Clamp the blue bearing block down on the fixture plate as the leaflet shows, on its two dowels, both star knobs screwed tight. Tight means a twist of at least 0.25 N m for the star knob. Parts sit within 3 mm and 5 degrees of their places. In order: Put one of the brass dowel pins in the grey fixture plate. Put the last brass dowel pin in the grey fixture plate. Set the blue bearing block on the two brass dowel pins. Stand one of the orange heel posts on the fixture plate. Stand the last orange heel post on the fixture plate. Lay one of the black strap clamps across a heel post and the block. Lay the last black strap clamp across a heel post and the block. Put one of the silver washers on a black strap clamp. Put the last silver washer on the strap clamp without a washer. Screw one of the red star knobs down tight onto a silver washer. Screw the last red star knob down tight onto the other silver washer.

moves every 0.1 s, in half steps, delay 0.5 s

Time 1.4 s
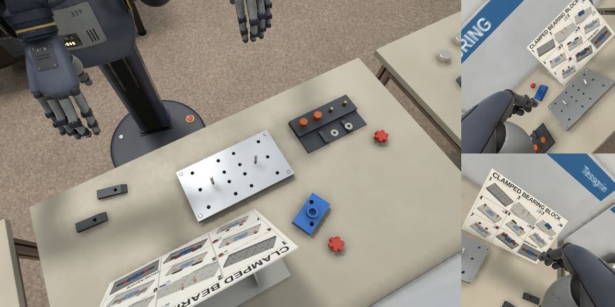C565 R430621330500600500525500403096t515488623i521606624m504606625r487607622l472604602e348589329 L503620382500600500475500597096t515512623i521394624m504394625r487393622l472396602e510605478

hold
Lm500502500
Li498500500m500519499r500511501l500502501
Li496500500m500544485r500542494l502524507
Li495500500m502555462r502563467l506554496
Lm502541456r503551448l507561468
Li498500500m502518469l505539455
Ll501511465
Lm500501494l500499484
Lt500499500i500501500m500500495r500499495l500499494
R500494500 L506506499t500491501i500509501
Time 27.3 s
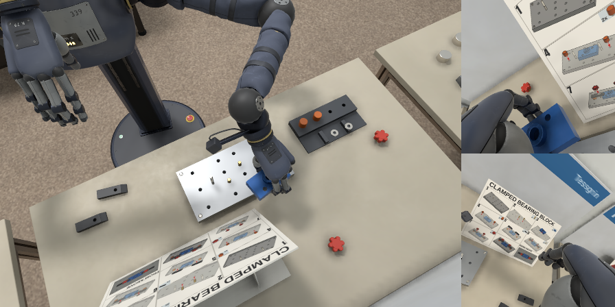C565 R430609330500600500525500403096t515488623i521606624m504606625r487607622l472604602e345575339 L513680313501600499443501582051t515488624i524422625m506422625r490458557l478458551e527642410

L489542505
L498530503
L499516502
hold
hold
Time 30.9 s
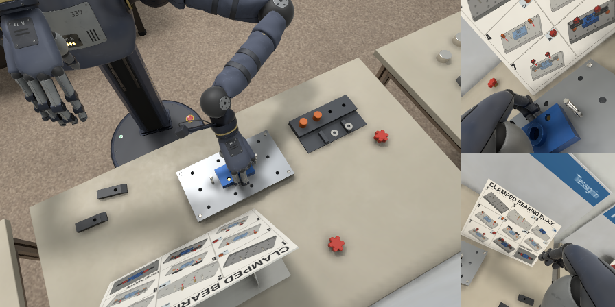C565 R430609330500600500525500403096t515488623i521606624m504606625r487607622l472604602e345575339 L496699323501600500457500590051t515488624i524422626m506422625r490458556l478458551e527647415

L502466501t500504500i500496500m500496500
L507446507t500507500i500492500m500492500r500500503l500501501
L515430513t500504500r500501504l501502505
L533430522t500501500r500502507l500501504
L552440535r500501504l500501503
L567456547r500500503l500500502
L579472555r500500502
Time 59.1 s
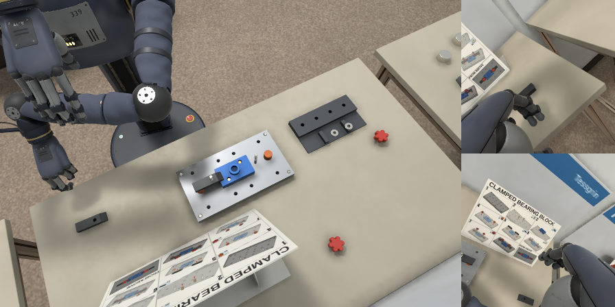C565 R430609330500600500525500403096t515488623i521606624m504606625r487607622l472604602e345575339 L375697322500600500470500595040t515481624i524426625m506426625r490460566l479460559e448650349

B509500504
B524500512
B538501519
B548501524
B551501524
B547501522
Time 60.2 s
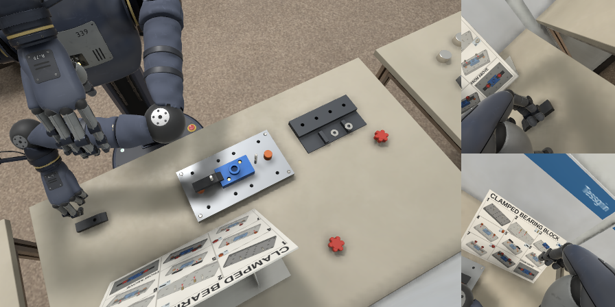C565 R445609309500600500533500406096t515488623i521606624m504606625r487607622l472604602e361575310 L391698298500600500463499593040t515481624i524426625m506426625r490460566l479460559e463650330

hold
hold
hold
hold
hold
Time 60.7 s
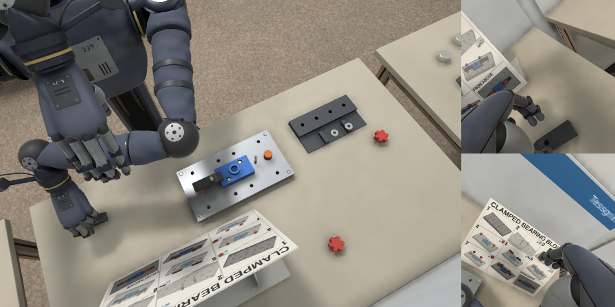C565 R449608305500600500536500407096t515488623i521606624m504606625r487607622l472604602e364575305 L396697292500600500461500592040t515481624i524426625m506426625r490460566l479460559e466650326

L497512503
L496524502
L497530500
L500528500
L500522500
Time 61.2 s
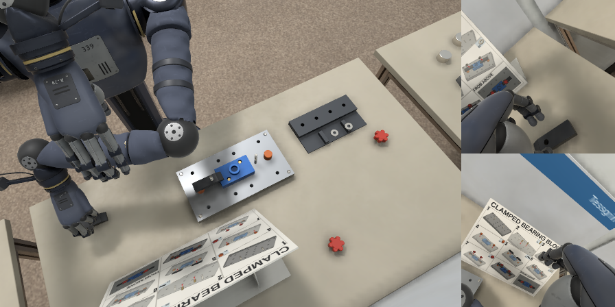C565 R450609305500600500536500407096t515488623i521606624m504606625r487607622l472604602e364575305 L396697292500600500461500592040t515481624i524426625m506426625r490460566l479460559e466650326

L500514500
L499508502
hold
L500500500
hold
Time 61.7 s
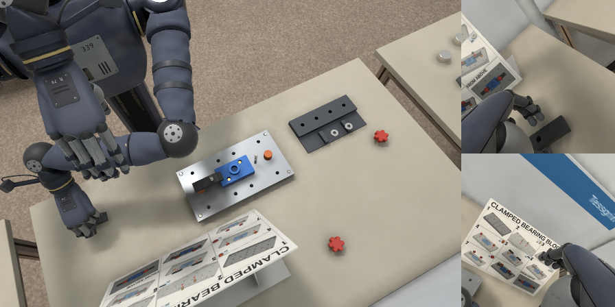C565 R450609305500600500536500407096t515488623i521606624m504606625r487607622l472604602e364575305 L395704292500600500461500592040t515481624i524426625m506426625r490460566l479460559e466653327

Lt500496500i500504500m500504500
Lt500489500i500511500m500511500
Lt500496500i500502500m500502500
Lt500499500i500502500m500502500
Lt500497500i500504500m500501500
Lt500496500i500505500m500501500
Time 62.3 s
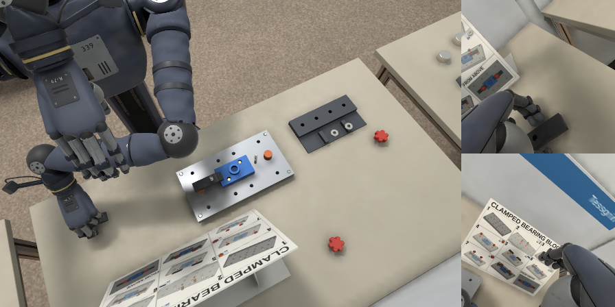C565 R450609305500600500536500407096t515488623i521606624m504606625r487607622l472604602e364575305 L395705292500600500461500592039t515480624i524426625m506427625r490460566l479460559e465654327

Lt500496500i500505500
Lt500498499i500502499m500502499
Lt501492498i499504499m500505499r500500498l500500499
Lt501487497i499507498m500507498r500500497l500500497
Lt501487496
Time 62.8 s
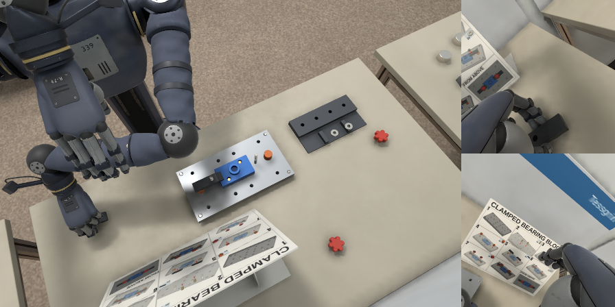C565 R450609305500600500536500407096t515488623i521606624m504606625r487607622l472604602e364575305 L395705292500600500461500592025t515472625i524434626m506432625r490460566l479460559e466654327

Lt501486496i499508498m500507498r500500497
L502498501r500500497l501499498
L503486503500502500500l501499498
L512474505500508500500r500500497l500499498
L535464511500524500500
L560458519500542500500r500499497l500500498e599462510
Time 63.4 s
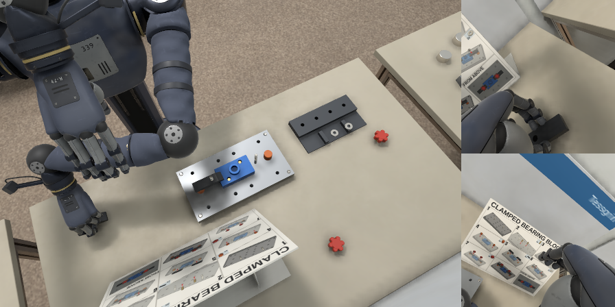C565 R450609305500600500536500407096t515488623i521606624m504606625r487607622l472604602e364575305 L395705292500600500461500592022t515471624i524435625m506434625r490460563l479460556e466654327

L578462526500556500500e627456526
L586468528502564501500r500499498l500499498e639460546
L588472529502566501500e639464564
L586474531500566500500e632466579
L586476531500566500500r499499499l500500499e622462591
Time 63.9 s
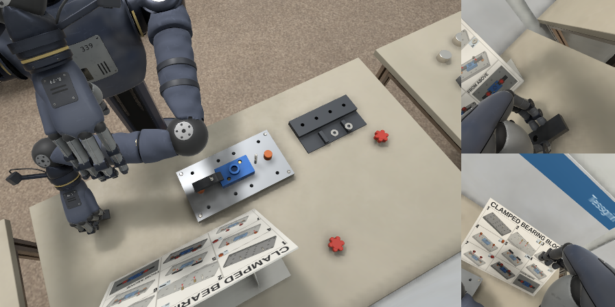C565 R449609305500600500535500407096t515488623i521606624m504606625r487607622l472604602e364575305 L403698294500600500479500598022t515471624i524435625m506435625r490460559l479459553e478649328

L588478529503566500500
L589480530503566500500
L588482529502564501500e571460596
L583482525500560500500e554464585
Re500500500 L579482521500558500500e538482570
